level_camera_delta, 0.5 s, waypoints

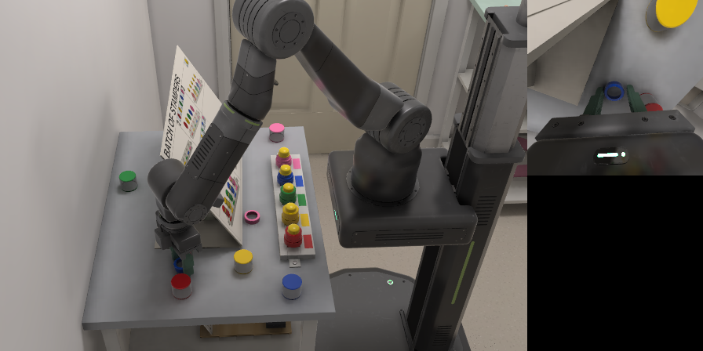R -168 998 862, 0 100 0, 55 0 -84, 42. Base. Camera 1013, 0 66 75, 100 0 0

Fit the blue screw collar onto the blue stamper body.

R508478498501491500486 B500500500
